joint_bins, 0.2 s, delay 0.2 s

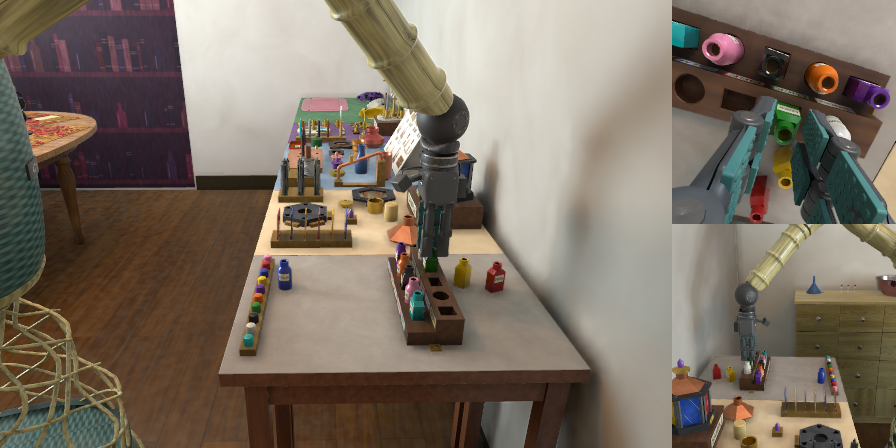R joints 126 6 12 83 -19 -45 33, 864 -185 104, 0 -1 -100, 30 95 -1, 25. Torso joints 460. Camera 431 -911 494, 29 87 -39, 95 -32 0

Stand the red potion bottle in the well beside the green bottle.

131 131 132 129 123 124 123 65 128
